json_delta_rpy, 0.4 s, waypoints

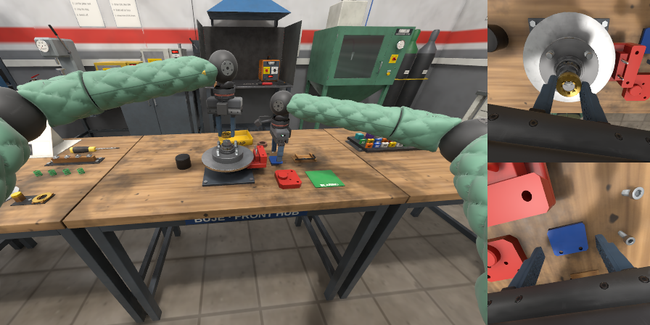R 798 -217 43, 0 0 -100, 100 0 0, 78. L 754 -10 164, 0 0 -100, -23 -97 0, 35. Base. Head -6 31. Camera 153 -12 409, 85 -9 -53, -10 -99 0

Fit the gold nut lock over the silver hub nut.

{"right": {"position": {"x": -0.1, "y": 0.5, "z": 0.2}}, "left": {"position": {"x": 0.3, "y": -1.3, "z": -1.7}, "rotation": {"roll": -0.3, "pitch": -0.1, "yaw": 0.1}, "grip": 0.23}, "base": {"forward": 0.0, "left": -0.1, "turn_left": 0.0}}
